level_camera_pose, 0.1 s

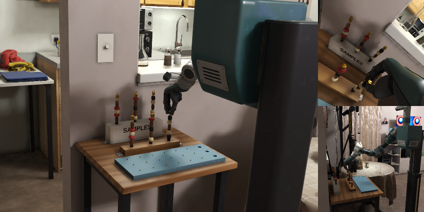R 66 423 1476, -3 100 5, -51 -6 86, 3, tips 14 37 124, 24 54 126, 6 56 125, -10 43 57, -22 41 52. Base. Camera 574, 1 26 96, 100 -5 0
R517606619497600505449494586003t500500500i500500500m500500500r500500500l500500500 B500500500

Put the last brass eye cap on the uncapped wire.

R517607619497600504449495586000t501501499i500500499
